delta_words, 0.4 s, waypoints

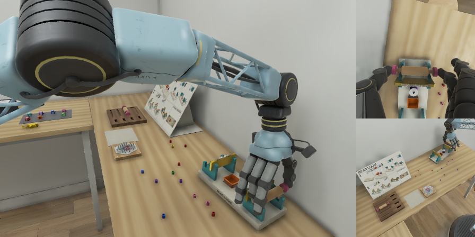R 269 423 496, 10 98 -17, -85 -1 -53, 113, tips 0 -71 176, 30 96 176, 0 65 178, -30 97 176. Base. Camera 529, 1 40 92, 100 -2 0

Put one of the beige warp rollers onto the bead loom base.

R down 5 away 2 tipaway 0 close 15t500526500i500500500m500460496r500500500 B500500500
